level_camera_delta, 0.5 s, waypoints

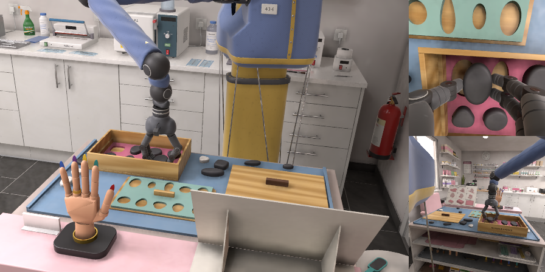R -128 730 1376, 0 100 0, -98 0 18, 48, tips 0 -36 176, 15 35 178, -15 35 178. Base. Camera 1629, 2 42 91, 100 -5 0

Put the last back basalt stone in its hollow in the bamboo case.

R500510500499500500485t500519495i500484497m500486496 B500500500
